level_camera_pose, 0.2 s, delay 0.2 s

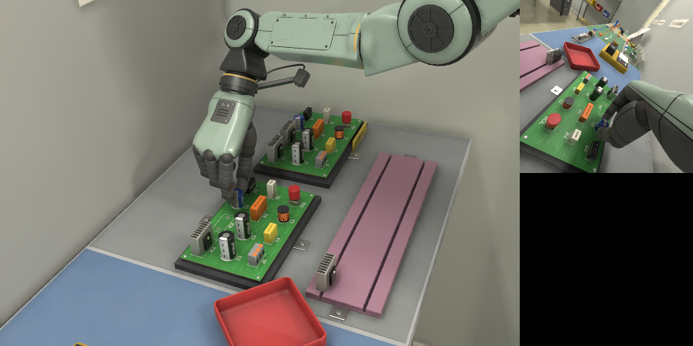R -79 552 770, 0 100 0, -48 0 -88, 6, tips 20 39 149, 22 73 150, 8 54 76, -14 52 67. Base. Camera 603, -4 56 83, 100 7 0
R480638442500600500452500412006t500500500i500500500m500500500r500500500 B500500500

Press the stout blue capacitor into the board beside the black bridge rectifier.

Rt500500501i500501500
